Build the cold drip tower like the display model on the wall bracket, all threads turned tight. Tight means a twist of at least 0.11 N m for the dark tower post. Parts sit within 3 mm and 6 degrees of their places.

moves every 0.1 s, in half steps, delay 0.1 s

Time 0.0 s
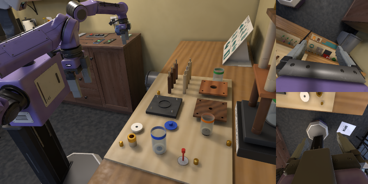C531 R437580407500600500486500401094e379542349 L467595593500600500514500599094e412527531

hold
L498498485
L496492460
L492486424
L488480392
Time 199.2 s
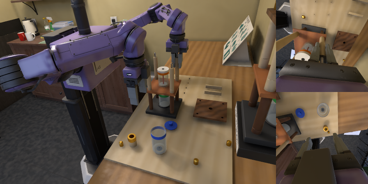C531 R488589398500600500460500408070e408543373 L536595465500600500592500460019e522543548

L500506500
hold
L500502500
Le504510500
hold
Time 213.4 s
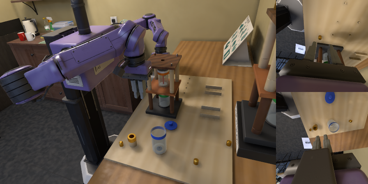C531 R489589398501600500592499460013e411551370 L517627498491597476592499461038e515566593

R501500497 L481570462e525524458
L491540482e510514479
Le504508491
hold
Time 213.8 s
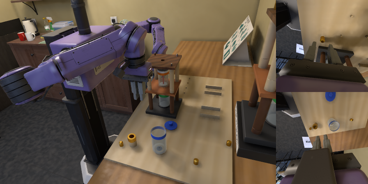C531 R489589397500600500592500460013e411551370 L513639492489597476592500460038e518570587

hold
hold
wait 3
L501498502
hold
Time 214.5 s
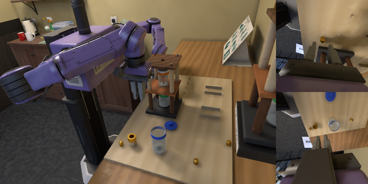C531 R489589397500600500592500460013e411551370 L513639492490597476592500460038e519570587

hold
hold
L500518500
L500536500
L500548500
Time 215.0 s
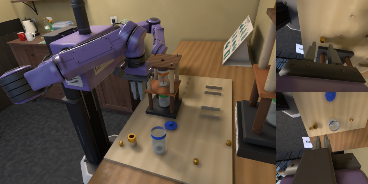C531 R489589397500600500592500460013e411551370 L514639492490597476592500460038e518570588

L501546502
L501530502
hold
L500502500502500499500
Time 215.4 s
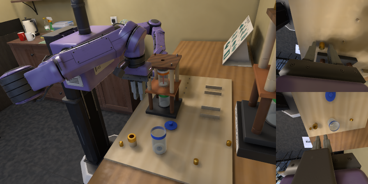C531 R489589397500600500592500460013e411551370 L514647492490597476592500460038e519573586

L500500500
hold
L500500500500500500462
hold
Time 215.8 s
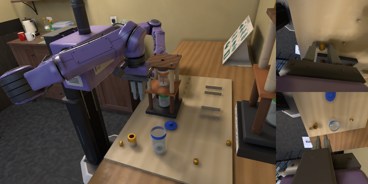C531 R489589397500600500592500460013e411551370 L514648492490597477592500461038e519573586

hold
hold
L500496500
L500472500
L500440500e496478509
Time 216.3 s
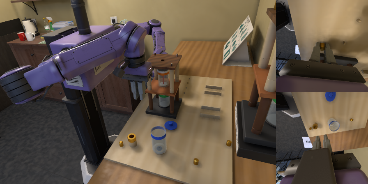C531 R489589397500600500592500460013e411551370 L514647492490597477592500460017e519573586

Re500500500 L500400500e494464513
L500372500e492454514
L500354500e492446510
L499348498
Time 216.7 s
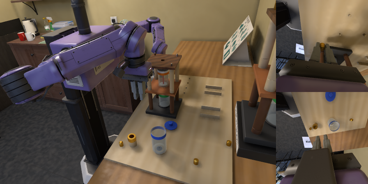C531 R489589397500600500592500460013e411551370 L514632492490597476592499461017e518567588

L500348500
L500348500
L499348498e490436492
L498346494500502500500e493438481
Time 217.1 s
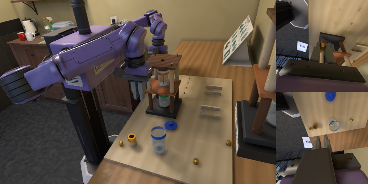C531 R489589397500600500592500460013e411551370 L514605492490597476592499461017e516556589

L496350483501508502500e497436466
L493358467501516502500e502434447
L486388433500530500500e512440414
L480426409500542500500
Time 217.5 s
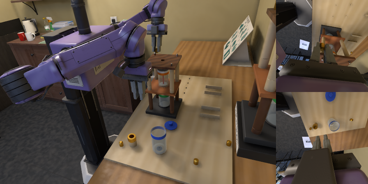C531 R489589397500600500592500460013e411550370 L513578490489597477590500457017e516544584

L482484419500536500500
L489528450498522501500
L497538481
L499522498
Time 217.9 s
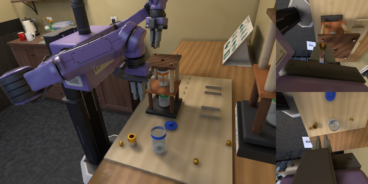C531 R489589396500600500592500460013e411551370 L511571476485597481579500439017e519539569

hold
hold
hold
hold
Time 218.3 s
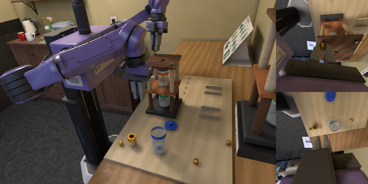C531 R489589397500600500592500460013e411551370 L510574476484597480579500438017e519541569

hold
L501500502
L501500502
hold
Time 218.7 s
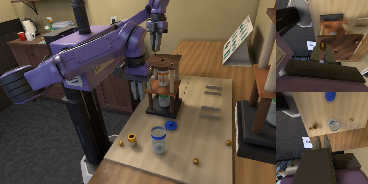C531 R489589397500600500592500460013e411551370 L511574476484597480579500438017e519541568

hold
L500502500
L498502501
hold
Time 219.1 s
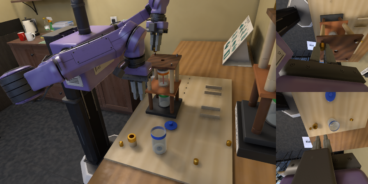C531 R489589397500600500592500460013e411551370 L511574476484597480579500438017e519541569

L498502501
L498504501
L498508501
L500510500
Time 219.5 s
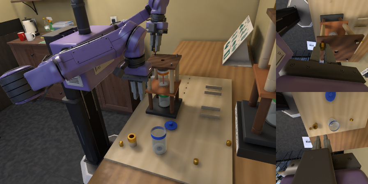C531 R489589397500600500592500460013e411551370 L510575476484597480579500438017e519541569

L500512500500502500500
L500512500
L500510500
L500510500
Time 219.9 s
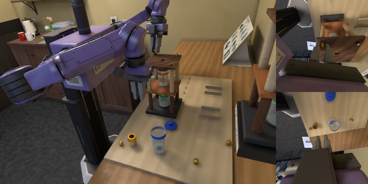C531 R489589397500600500592500460013e411551370 L510577476484597480578500438017e520542569

L500510500
L500508500
L500504500
hold
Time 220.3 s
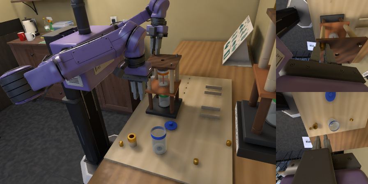C531 R489589397500600500592500460013e411551370 L510579476484597480578500438017e520542569

hold
R478510502500520500525 L500502500500500500521
R454522503500542500500
R422544504500566500500
R405566504500580500500 L497494499
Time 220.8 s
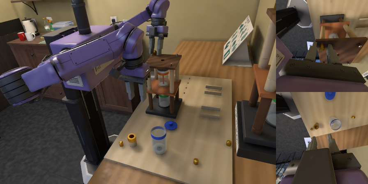C531 R486590397500600500587500450038e408551370 L511579476484597480578500438038e520543569

R403590505500580500500 L497470499e498492497
R415606504501572502500 L503448505e493482497
R437620505501554502500 L526454538505500497500e489484519
R456628502501538502500 L553480573510500494500e485496547
